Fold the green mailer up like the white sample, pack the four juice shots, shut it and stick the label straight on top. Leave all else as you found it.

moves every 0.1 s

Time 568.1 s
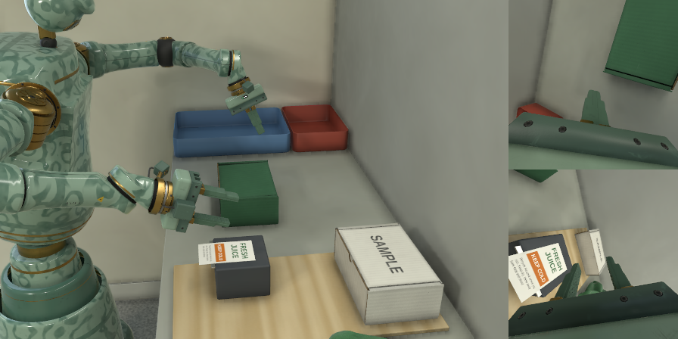C525 R484635482591534523534406503047e380591429 L503645615541589483409540487000e431600676

B450500500
B448500500
B453500501
B465500501
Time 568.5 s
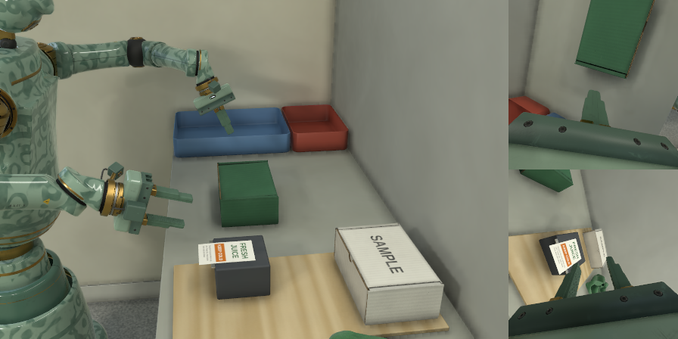C525 R462634480591534523534406503047e359591427 L481644613542589483409540487000e410599674

B482500500
hold
hold
hold
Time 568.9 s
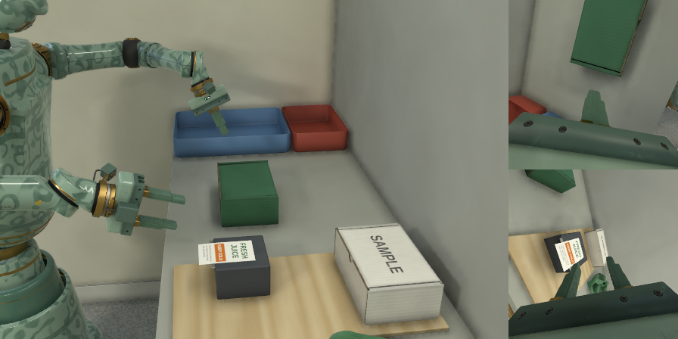C525 R460635480591534523534406503047e355591427 L480644613542589483409540487000e406600674

hold
hold
hold
R500517500500500500486 L508501503500499500500
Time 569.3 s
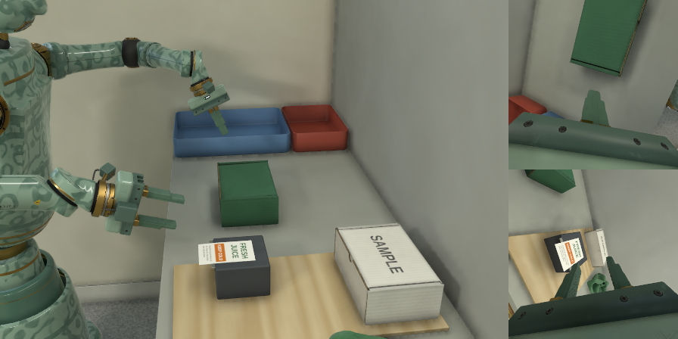C525 R460635480591534523534406503047e355591427 L480644613542589483409540487000e406599674

R500534500 L515501506
R502549500 L519501506500498501500
R504554501 L517502505
R511543504 L511501504
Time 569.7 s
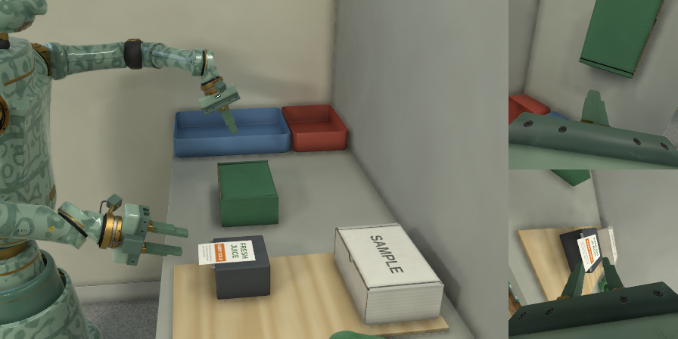C525 R462655480591534523534406503033e363598427 L487644615541590484409539485000e408600670

R518527506
R521515506
R520509505
R512504503
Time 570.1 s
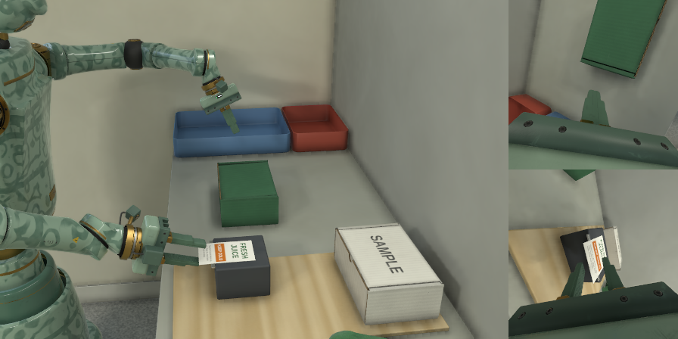C525 R470660482591534523534406503033e372604429 L487644615542590484409539485000e409600670

hold
hold
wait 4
R499501499
hold
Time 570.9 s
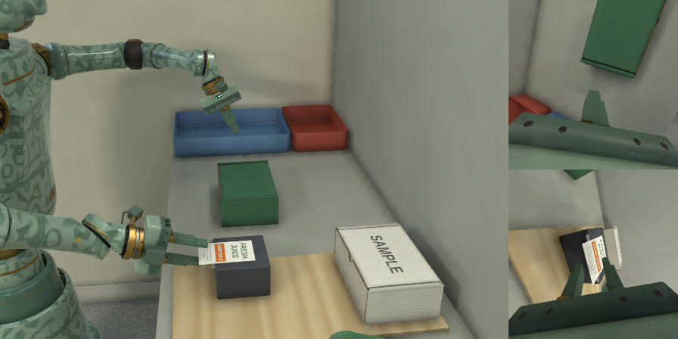C525 R471660482591534523534406503033e373604429 L487644616542589484409539485000e409600670

hold
hold
R500501500500500500466
hold
hold
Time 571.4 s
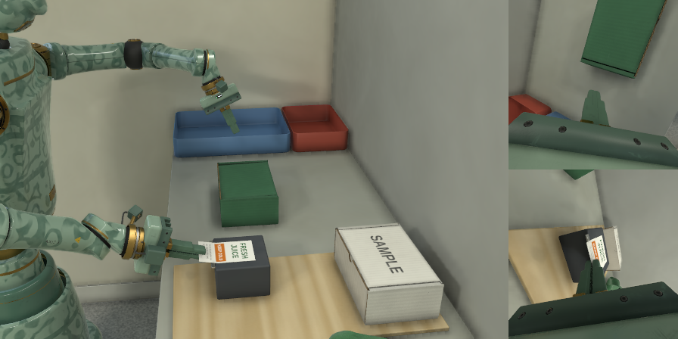C525 R471659482592533522533406503000e373604429 L487644616542589484409539485000e409600670

hold
hold
hold
R498491500
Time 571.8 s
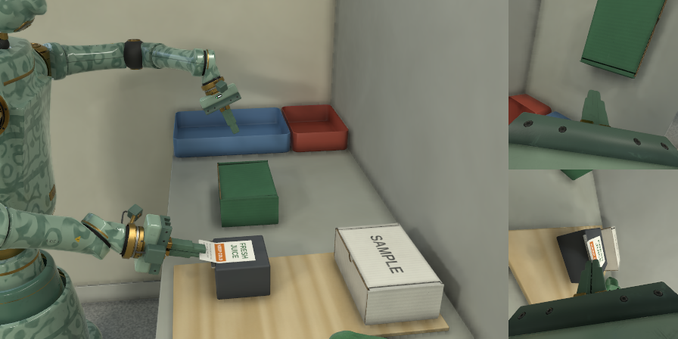C525 R471659482592532522532405503000e373604429 L487644616542589484409539485000e409600670

R498476500
R498464500
R498465500
R500479500
